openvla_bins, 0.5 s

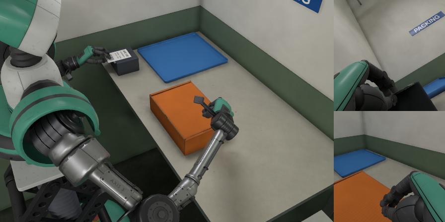R 136 7 1152, -39 23 89, 58 -69 43, 0, tips 15 41 124, 24 50 126, 6 50 125, -10 42 60, -22 40 55. L -281 -249 1569, 87 11 49, -38 78 49, 0, tips 15 -42 123, 24 -55 125, 6 -57 125, -10 -40 64, -21 -39 58. Base. Camera 957, -1 -73 -68

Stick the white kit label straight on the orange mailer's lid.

128 128 128 128 128 128 0 128 128 128 128 128 128 128 128 128 128 128 128 128 128 128 127 125 124 128 128 128 0 128 127 128 128 130 127 128 129 128 128 128 125 128 128 126 128 128 128
